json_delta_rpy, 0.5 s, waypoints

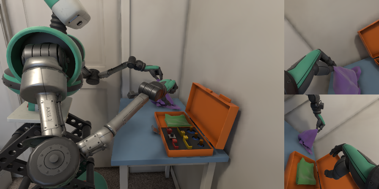R 522 -137 940, 63 31 -72, 39 68 63, 55, tips 15 12 124, 23 82 125, 6 82 126, -10 40 66, -21 39 59. L 614 178 944, 49 -13 -86, -87 3 -50, 0, tips 15 -42 125, 24 -51 126, 6 -48 126, -10 -43 56, -22 -42 51. Base. Camera 187 -756 1175, 29 90 -31, 95 -30 3

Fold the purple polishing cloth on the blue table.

{"right": {"position": {"x": -0.3, "y": -0.3, "z": -0.6}, "grip": 0.57, "thumb": {"thumb_x": 0.1, "thumb_y": 0.5, "thumb_z": 0.0}, "index": {"index_x": 0.0, "index_y": -0.5, "index_z": 0.0}, "middle": {"middle_x": 0.0, "middle_y": -0.5, "middle_z": 0.0}, "ring": {"ring_x": -0.1, "ring_y": -0.1, "ring_z": 0.0}, "little": {"little_x": 0.1, "little_y": -0.1, "little_z": 0.1}}, "left": {"position": {"x": -28.1, "y": -22.6, "z": 60.0}, "rotation": {"roll": -3.1, "pitch": 2.9, "yaw": -3.8}, "thumb": {"thumb_x": 1.1, "thumb_y": -14.3, "thumb_z": -4.7}, "index": {"index_x": -1.9, "index_y": 6.8, "index_z": -2.0}, "middle": {"middle_x": -0.9, "middle_y": 6.2, "middle_z": -3.5}, "ring": {"ring_x": 0.3, "ring_y": 0.3, "ring_z": 0.1}, "little": {"little_x": 0.6, "little_y": 0.7, "little_z": 0.2}}, "base": {"forward": 0.5, "left": 0.1, "turn_left": 0.0}}
